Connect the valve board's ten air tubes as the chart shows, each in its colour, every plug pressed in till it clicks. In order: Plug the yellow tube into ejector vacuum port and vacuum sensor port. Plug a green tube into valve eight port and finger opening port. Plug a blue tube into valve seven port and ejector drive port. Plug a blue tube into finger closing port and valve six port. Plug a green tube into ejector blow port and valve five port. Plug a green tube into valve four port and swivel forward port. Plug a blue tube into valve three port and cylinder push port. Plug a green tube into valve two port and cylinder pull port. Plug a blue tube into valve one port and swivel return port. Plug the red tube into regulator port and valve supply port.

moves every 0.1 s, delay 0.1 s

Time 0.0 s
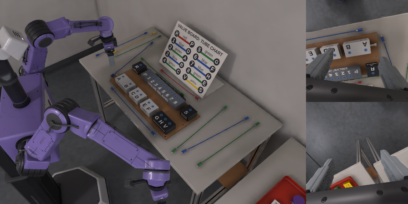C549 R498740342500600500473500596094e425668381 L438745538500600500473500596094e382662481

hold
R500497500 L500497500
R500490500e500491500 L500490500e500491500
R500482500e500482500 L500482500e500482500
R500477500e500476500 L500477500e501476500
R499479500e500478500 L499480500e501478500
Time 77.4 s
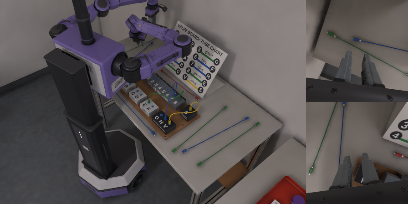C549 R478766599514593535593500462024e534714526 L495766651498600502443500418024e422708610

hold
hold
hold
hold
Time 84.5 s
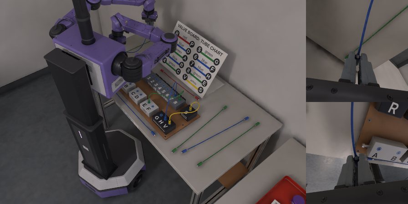C549 R441770578489596476590500456012e518722545 L493770648503599510404500528012e412701618

R527493514507489497500 L502492490484479503500
R527494515507489497500 L501494490484480502500
R527495515507489497500 L501495490483480501500
R527496515507489497500 L501496491483480501500
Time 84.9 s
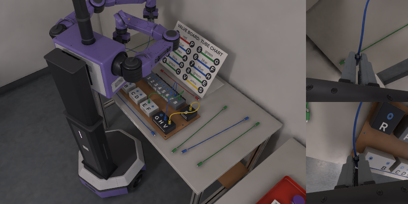C549 R449768582494598482594500467012e520717542 L493768645500600494400500508012e416705615

R527496515508490498500 L501497491483479500500
R527497515508490498500 L501497491484479499500
R527498514508490498500 L501498491484479498500
R527498514507490498500 L501498491485480497500
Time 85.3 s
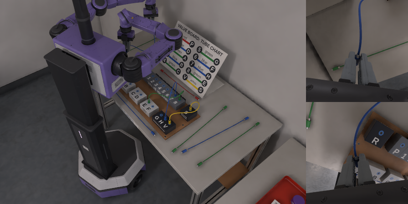C549 R458767586497599489597500477012e524714539 L494767642503597477401500486012e418708615

R524499513506490498500 L500498492486482497500
R522499512506492499500 L500499493488484497500
R515499508504494499500 L500499495491489497500
hold
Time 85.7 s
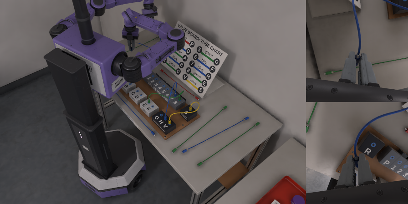C549 R464767590499600495599500486012e526712536 L494766640511593466405500469012e415710618

hold
hold
hold
R500500500
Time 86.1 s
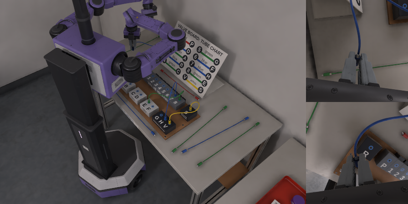C549 R465767590500600496599500487012e527712535 L494766640513593464406500467012e414710618

B500500499
B496500494
B490500483
B481500470
L501498496 B474501460
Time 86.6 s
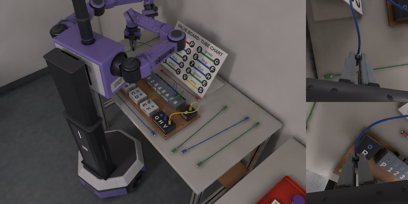C549 R467767587500600495599500483012e526712526 L497767635511592463404500471012e417710615

R500499496 B467501450
R500499497 L500498497 B461502442
B456502434
L500499499 B453502426
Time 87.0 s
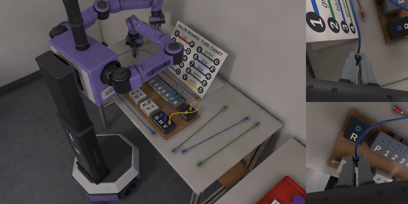C549 R470767566499600496595500468012e517712495 L507766609505592462401500486012e425710601

B451503422
B450503418
B451503419
B453503422
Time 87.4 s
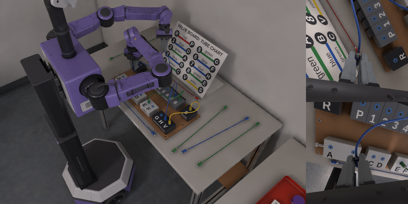C549 R467767537498600496585500448012e498712457 L514766570497593462400500509012e432710581

B456502427
R500500501 B461502435
B467501444
B473501453
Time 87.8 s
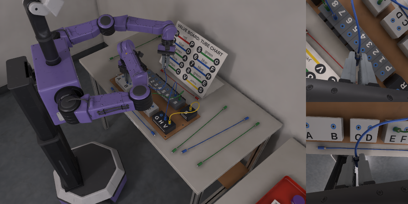C549 R460767512498600497573500432012e476712430 L512766536490593464404500528012e435710563

L501501502 B480500467
R501500502 B489500480
L500501503
R501501503 L501501504
